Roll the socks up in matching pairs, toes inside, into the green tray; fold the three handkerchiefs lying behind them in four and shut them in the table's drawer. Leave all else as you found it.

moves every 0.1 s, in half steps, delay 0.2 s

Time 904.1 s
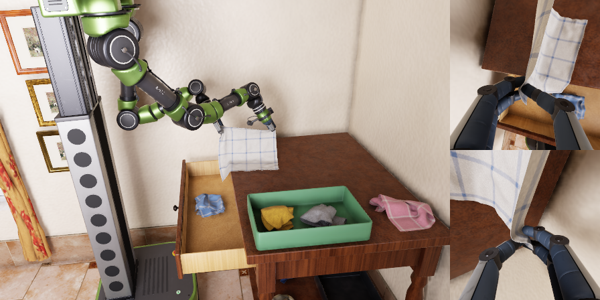C526 R548657629540575553469456584000t500497645i512504647m488501646e457608554 L487657625539588526516521404000t500503641i512496644m488496643e381631619

R495534550 L495534550508496501500
R496530544502498498500 L494530544
R496526540 L494526540506498499500
R495522532 L495522532
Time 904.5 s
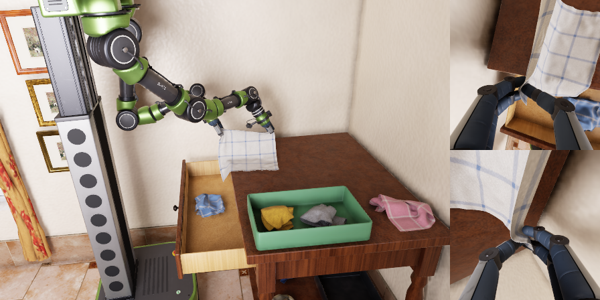C526 R547663637540574554468456584000t500497645i512504647m488501646e459603560 L487663634538587530518525405000t500503641i512496644m488496643e380631618

R496516526 L496516526504498499500
R498508516502500500500 L496510516
hold
L498500502502500500500
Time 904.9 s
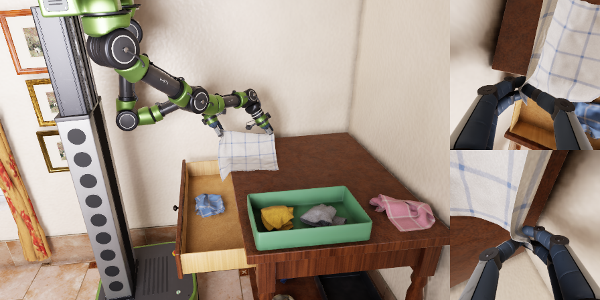C526 R547668643540573555468455583000t500497645i512504647m488501646e462596566 L486667640538586533519527406000t500503641i512496644m488496643e379630616

R498498498
L498498498
hold
hold
hold
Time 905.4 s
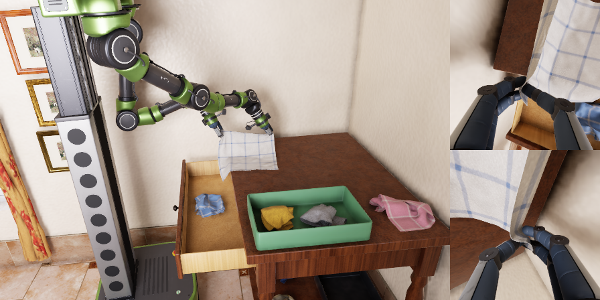C526 R547668645540573555468455583000t500497645i512504647m488501646e463594567 L486668641538586534519528406000t500503641i512496644m488496643e379630616

R499498490 L497498493
R499498482 L496498487500502500500
R498498469500502500500 L495498479
R498498459500506500500 L494498473502504500500
R499496449502506502500 L493498467502506500500
R498498443502508502500 L493500463504508499500
